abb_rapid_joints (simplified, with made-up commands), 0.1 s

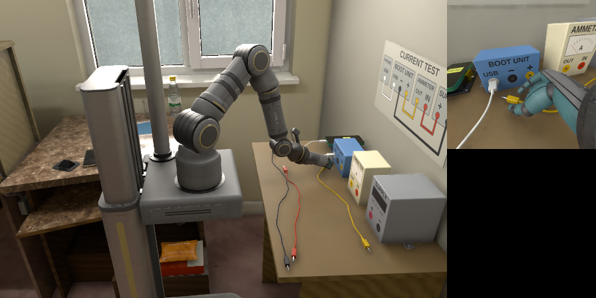R joints -39 47 -10 122 25 -44 63, 509 199 20, 46 58 -67, 79 -61 2, 17, tips 13 18 104, 13 59 105, 6 37 63. Torso joints 573. Base. Camera 78 -905 693, 5 88 -47, 100 -7 -3
MoveAbsJ [-38.9,46.6,-10.3,121.8,24.8,-44.1,62.7], v10, fine, tool0;
g_MoveTo 17.3;
Set_thumb [13.2,17.9,104.5];
Set_index [13.1,58.6,105.3];
Set_middle [5.6,37.0,62.7];
Set_torso [573.0];
Set_base [0.0,0.0,0.0];

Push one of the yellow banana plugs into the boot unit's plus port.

MoveAbsJ [-38.4,48.8,-10.0,120.1,24.0,-44.7,63.2], v100, fine, tool0;
g_MoveTo 12.9;
Set_thumb [13.2,21.9,104.5];
Set_index [13.0,56.6,105.3];
Set_middle [5.1,37.0,62.4];
Set_base [0.1,0.0,0.0];
